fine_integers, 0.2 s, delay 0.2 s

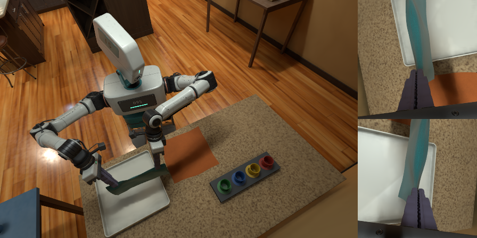R 548 -156 212, 29 26 -92, 93 15 33, 2. L 516 45 214, 36 -15 -92, -93 -15 -34, 2. Base. Camera 842 141 995, -58 6 -81, 22 97 -8
54797,-15619,21229,19212,23366,6062,203,51642,4516,21371,-22241,19570,-5686,208,0,0,0

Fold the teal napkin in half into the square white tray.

63737,-17888,19823,17922,22938,7525,404,59872,2073,19942,-21424,18391,-6648,501,-4,2,3
